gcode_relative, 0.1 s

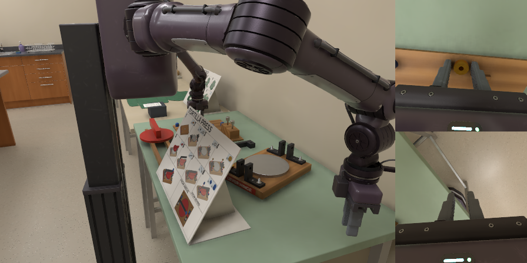R 463 -420 969, -1 0 -100, -34 -94 0, 22. L 310 680 842, 0 0 -100, 99 14 0, 35. Base. Camera 64 -868 1396, 14 92 -37, 99 -16 -2

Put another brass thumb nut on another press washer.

T2 G91 G1 X0.0 Y0.0 Z0.0 A0.0 B0.0 C0.0 S0.3
